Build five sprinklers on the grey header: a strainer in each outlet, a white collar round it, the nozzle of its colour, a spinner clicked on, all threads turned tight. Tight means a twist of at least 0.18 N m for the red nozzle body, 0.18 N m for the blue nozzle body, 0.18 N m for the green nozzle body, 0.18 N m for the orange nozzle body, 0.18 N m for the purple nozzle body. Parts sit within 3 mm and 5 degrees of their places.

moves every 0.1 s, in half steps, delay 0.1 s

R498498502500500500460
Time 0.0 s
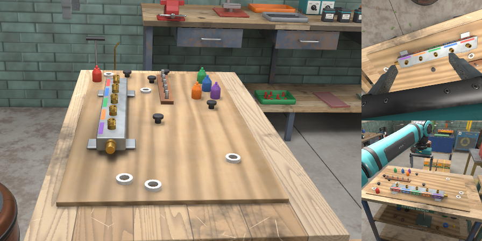C524 R436555533500600500497500600110

R502502511500500500460
R509508526500500500460
R522520549500500500460
R532530569500498500462
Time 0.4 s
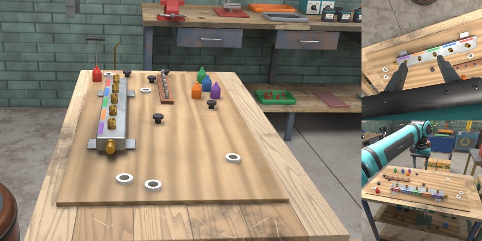C524 R437556535500600500497500600053

R541538587
R549542600
R552546607
R553550609
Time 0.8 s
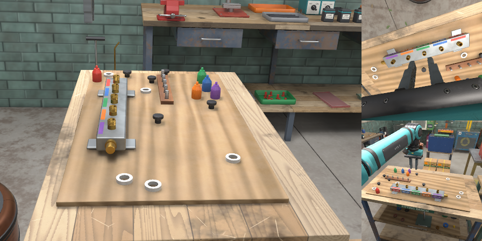C524 R445563550500600500496500600026

R551550609500498498500
R551550611
R551550609
R553550609502498500500
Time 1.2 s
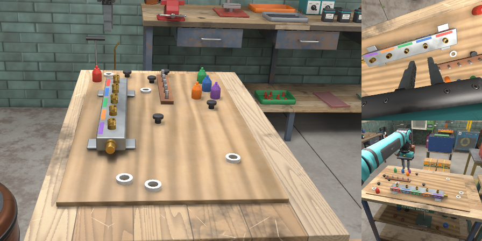C524 R454572570500600499495501600026

R554550607
R553552609
R552552607
R552552607500498498500
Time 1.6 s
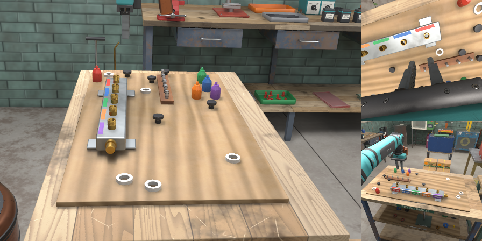C524 R464582589499600500494500600026

R552552607
R552554607
R552556605502498500500
R552556605
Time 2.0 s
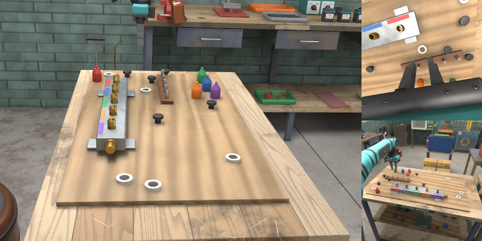C524 R474592608500600499493501600026

R552558603
R550558603
R548558596
R541556587500498498500
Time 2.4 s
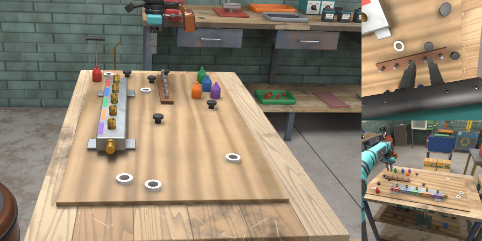C524 R485604628499600499493500600026

R533552567
R522548547
R513536527
R506524511
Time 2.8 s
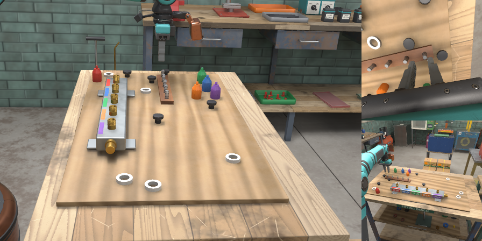C524 R489612638500600499492501600026

R500512502
hold
hold
R498496498
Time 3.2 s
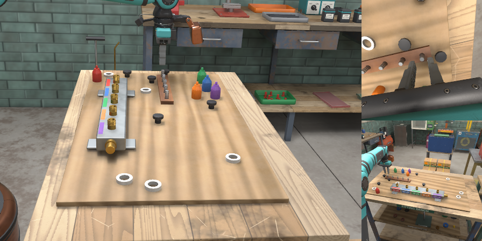C524 R490615639500600500492501600026

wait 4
R497494495
hold
hold
hold
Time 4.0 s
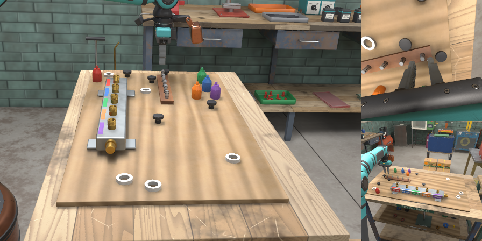C524 R490614639500600500492500600026

hold
R500512498
R502528500
R502540500
R502542500
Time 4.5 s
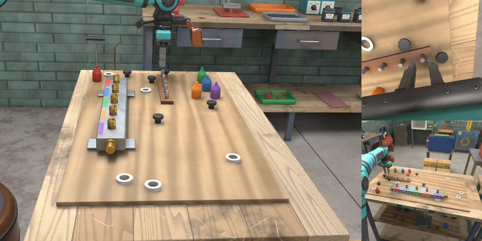C524 R490618639500600500492501600026

R500530498
R500520498
hold
hold
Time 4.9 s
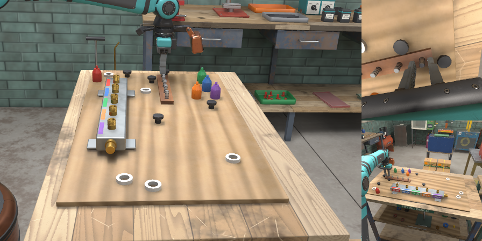C524 R491623639500600500492500600026

hold
R496498497502500500483
hold
hold
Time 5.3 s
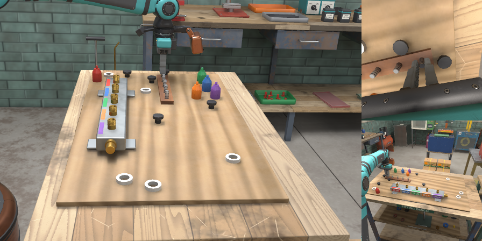C524 R490623639500600500492500600011

hold
R498488498
R498470498
R494446491
